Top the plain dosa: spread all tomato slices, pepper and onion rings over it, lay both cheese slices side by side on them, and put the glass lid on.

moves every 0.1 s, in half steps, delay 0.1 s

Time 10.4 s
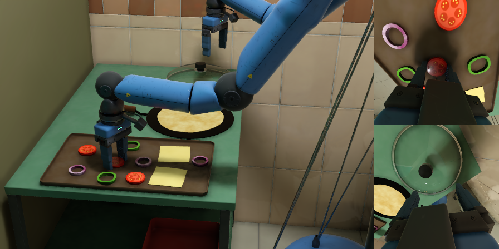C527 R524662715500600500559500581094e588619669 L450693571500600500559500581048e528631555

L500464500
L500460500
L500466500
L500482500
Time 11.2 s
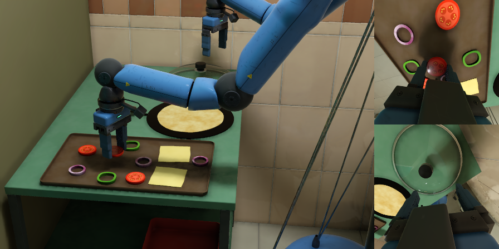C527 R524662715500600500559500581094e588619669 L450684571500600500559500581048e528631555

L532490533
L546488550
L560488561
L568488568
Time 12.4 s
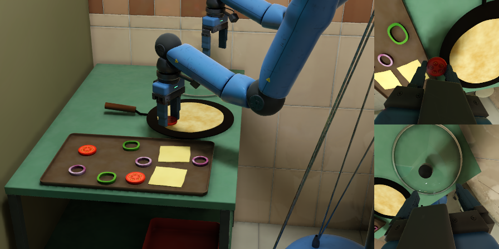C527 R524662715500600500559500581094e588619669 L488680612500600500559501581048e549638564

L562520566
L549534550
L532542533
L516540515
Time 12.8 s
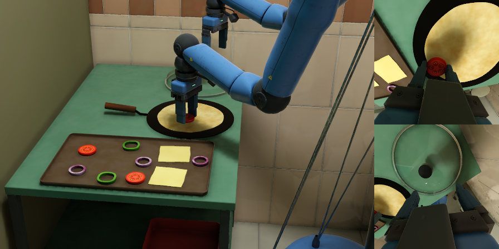C527 R524662715500600500559500581094e588619669 L501687625500600499559500581048e554639567

L504532504
L500518500
hold
hold
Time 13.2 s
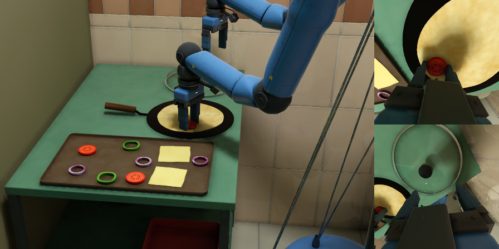C527 R524662715500600500559500581094e588619669 L501692626501600500559500581048e554639567

L500498500500500500510
hold
hold
hold
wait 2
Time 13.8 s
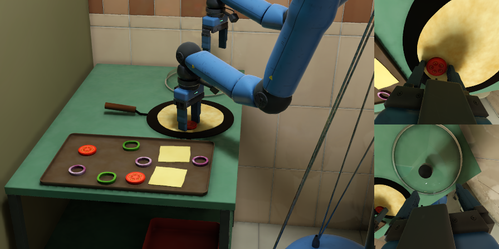C527 R524662715500600500559500581094e588619669 L501692626501600500559500581058e554639567

L501496499
L500478497
L496458490
L482450463
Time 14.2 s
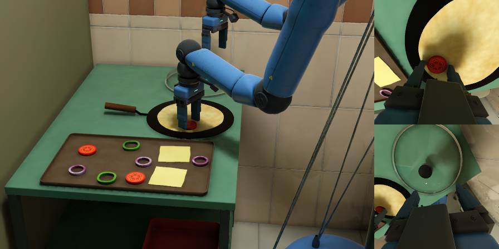C527 R524662715500600500559500581094e588619669 L501688626501600500559500581058e554639567

L469456434500500500503
L461470417
L456484410500500500505
L455494409
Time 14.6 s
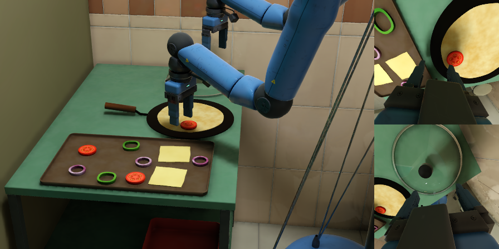C527 R524662715500600500559500581094e588619669 L493680608501600500559499581062e554640561

L455498409
L456500407
L456502407
L455502406
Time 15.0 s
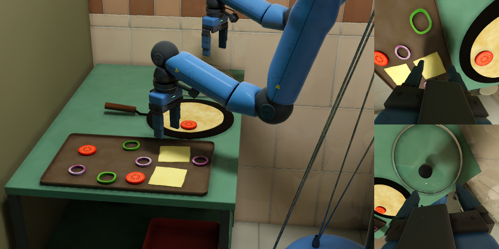C527 R524662715500600500559500581094e588619669 L484680590501600501559499581063e553640556

L455500406499500501503
L455502409
L455504409
L458508412
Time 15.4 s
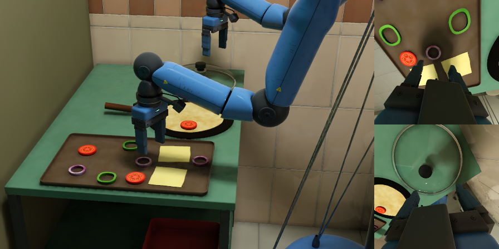C527 R524662715500600500559500581094e588619669 L473680567501600500559499581066e549640551

L461510420
L471510438
L480510458
L488510480
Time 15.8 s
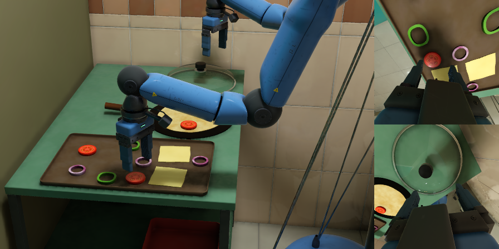C527 R524662715500600500559500581094e588619669 L466683552500600500559499581066e544638547

L497508494
L500504500
L501502501
hold
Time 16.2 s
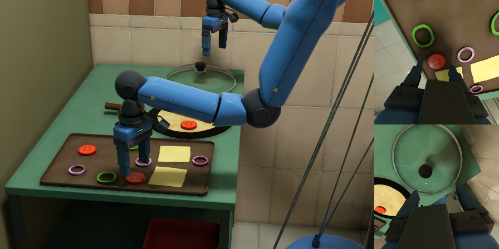C527 R524662715500600500559500581094e588619669 L465684552500600500559500581066e544638547

hold
L500518500
L500538500
L501540501
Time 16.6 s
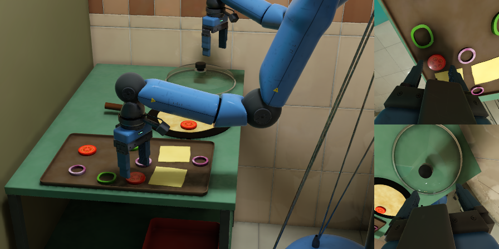C527 R524662715500600500559500581094e588619669 L465687552500600500559500581066e544639547

L500530503
L500516500
L500504500
hold
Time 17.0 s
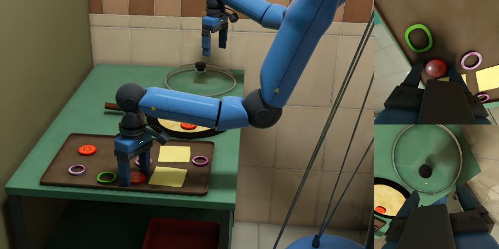C527 R524662715500600500559500581094e588619669 L465693552500600500559500581066e545639547

L500498500500500500482
hold
L500500500
hold
hold
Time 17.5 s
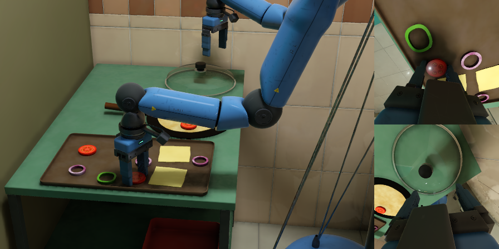C527 R524662715500600500559500581094e588619669 L465693552500600500559500581048e545639547

hold
L501476501
L503454508
L508446538
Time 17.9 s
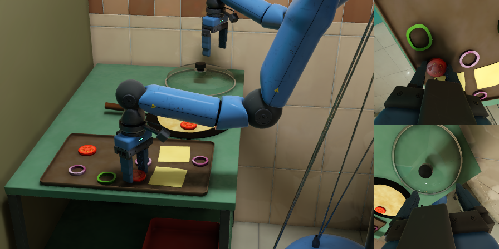C527 R524662715500600500559500581094e588619669 L466688553500600500559500581048e545639548

L515450570
L518466590
L521482599
L521492602
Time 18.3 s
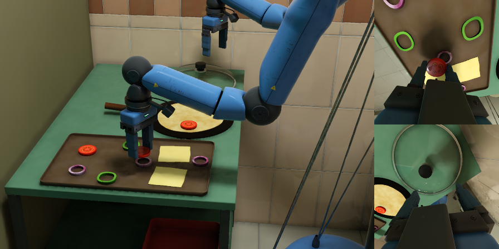C527 R524662715500600500559500581094e588619669 L469680572500600499559500581048e545639553

L521498602
L521500602
L521500602
L521500602
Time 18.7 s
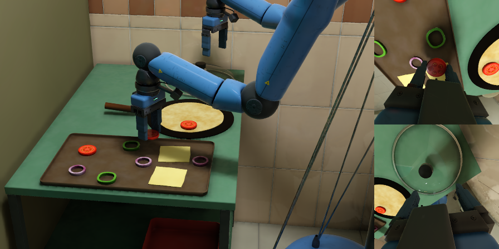C527 R524662715500600500559500581094e588619669 L474680592500600499559500581048e545638558

L521498602
L521498602
L521500602
L521500602
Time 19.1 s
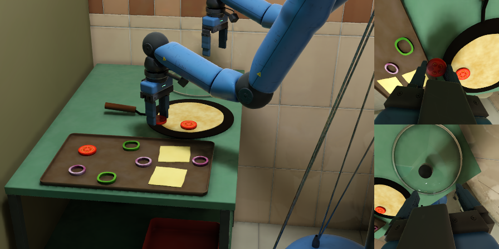C527 R524662715500600500559500581094e588619669 L479680617500600499559500581048e542634570

L521502602
L523508600
L521518596
L517532575
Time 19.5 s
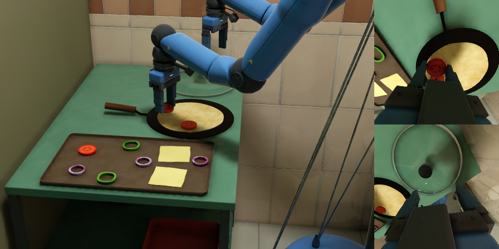C527 R524662715500600500559500581094e588619669 L484682640500600499559500581048e539628582

L511542552
L505542527
L502534507
L501518499
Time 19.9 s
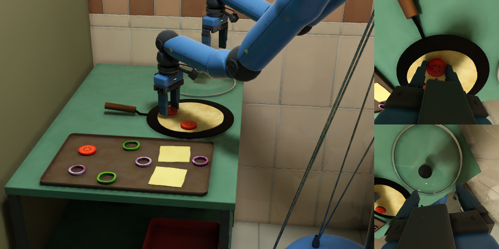C527 R524662715500600500559500581094e588619669 L485690647500600499559500581048e537625587

hold
hold
L500500500500500500509
hold
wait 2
